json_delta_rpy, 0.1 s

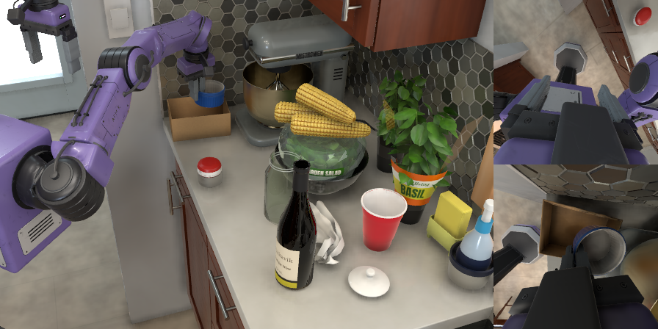R 688 -143 125, 11 10 -99, 88 -47 5, 9. L 291 -41 374, 0 0 -100, 0 -100 0, 94. Camera -513 -897 903, 72 36 -59, 45 -90 0

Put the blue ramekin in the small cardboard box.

{"right": {"position": {"x": 1.2, "y": 0.6, "z": -12.3}, "grip": 0.00}}
